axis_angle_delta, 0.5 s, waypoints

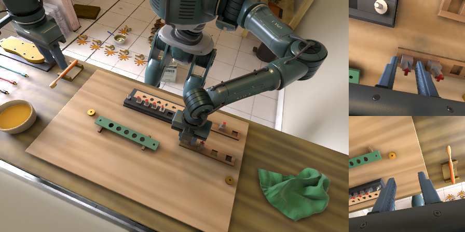R 543 -150 1085, 0 0 -100, 0 -100 0, 40. L 484 268 900, -1 0 -100, -11 99 1, 32. Base. Camera 774 316 1486, -50 -19 -84, -46 88 8

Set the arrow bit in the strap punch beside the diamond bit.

right position: 0.0 0.0 0.0; rotation: -0.55 0.27 -0.79 0.1
left position: -0.1 -0.1 -0.8; rotation: -0.69 -0.64 -0.34 0.1
base: 0.0 0.0 0.0
